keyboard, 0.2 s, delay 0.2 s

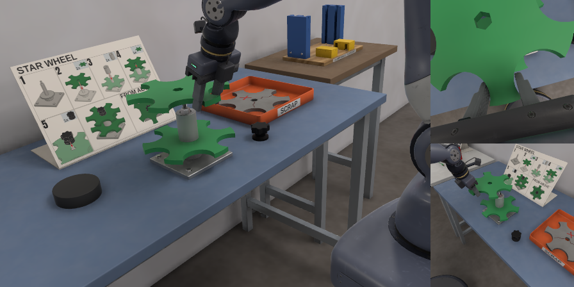R -47 314 870, -25 93 26, 72 0 69, 44. Base. Camera 519, -4 43 90, 100 9 0

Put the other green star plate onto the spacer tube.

> d1 f11 w12 x10
